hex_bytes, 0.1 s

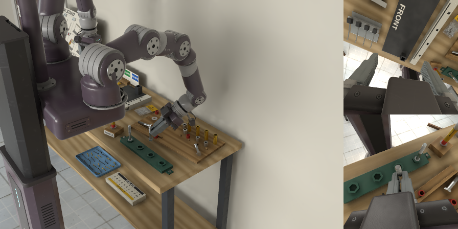R -70 917 1397, -74 66 -13, -34 -20 92, 9. L -352 767 1736, 0 100 0, 83 0 -55, 94. Base. Camera 1749, 0 52 86, 100 0 0

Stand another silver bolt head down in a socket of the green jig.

84F7F985F8028348D7FFF800800800800800800000800800800
